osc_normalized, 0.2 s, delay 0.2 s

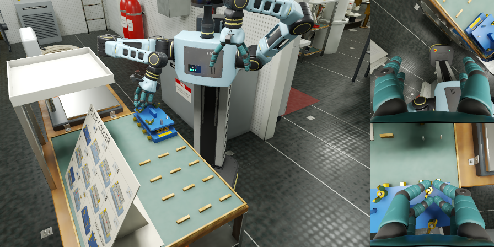R 394 -214 109, 32 -33 -89, -70 -71 1, 3, tips 19 -10 131, 19 9 131, -19 10 132, -19 -4 129. L 370 175 341, 0 0 -100, 0 -100 0, 112, tips 19 66 131, 19 -66 131, -19 -66 131, -19 66 131. Base. Camera 1299 332 710, -78 -28 -56, -33 94 -2

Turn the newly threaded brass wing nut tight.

[0.080, -0.052, -0.001, 0.000, 0.000, 0.000, 0.95, 0.000, 0.000, 0.000, 0.000, 0.000, 0.000, 0.000, 0.000, 0.000, 0.000, -0.006, 0.001, 0.000, 0.000, 0.000, 0.000, 0.000, 0.000, -1.00, 0.000, 0.000, 0.000, 0.000, 0.000, 0.000, 0.000, 0.000, 0.000, 0.000, 0.000, 0.000, 0.000, 0.000, 0.000]
